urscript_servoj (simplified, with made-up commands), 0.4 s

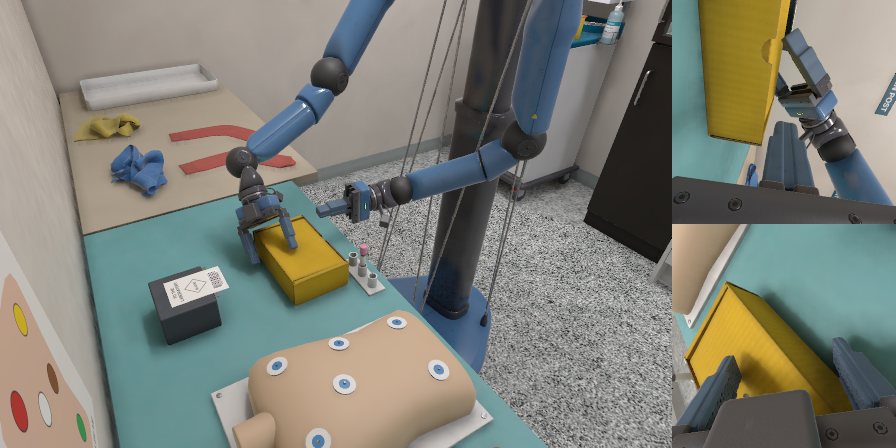R joints -7 34 37 49 -66 -51, 621 11 57, 10 71 -70, 67 -57 -48, 94. L joints -47 -10 75 -121 -40 39, 461 -17 88, 97 -24 -3, 3 -1 100, 0. Torso joints 814. Base. Camera 990 728 706, -49 -64 -58, -79 61 0
right: servoj([-0.1306, 0.5968, 0.6481, 0.8591, -1.1503, -0.8952])
right: rq_move(0)
left: servoj([-0.8274, -0.1762, 1.3054, -2.1034, -0.6975, 0.6789])
left: rq_move(255)
set_torso([0.814])
set_base([0.000, 0.000, 0.0000])

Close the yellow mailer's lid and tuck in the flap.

right: servoj([-0.1300, 0.5254, 0.8918, 0.7950, -1.2582, -0.7628])
right: rq_move(1)
left: servoj([-0.8368, -0.2278, 1.4730, -1.7871, -0.6937, 0.3606])
left: rq_move(184)
